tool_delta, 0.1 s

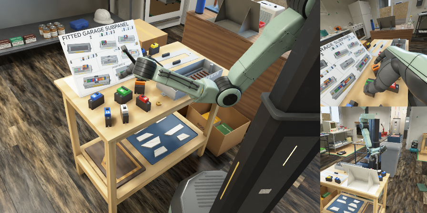R -67 605 937, -55 71 44, 63 0 78, 57, tips 20 4 149, 19 108 150, 8 53 90, -13 48 80. Base. Camera 797, 7 64 76, 99 -10 0

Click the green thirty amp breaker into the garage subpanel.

R485500515500500500501t500500500i500500500m500500500r500500500 B500500500
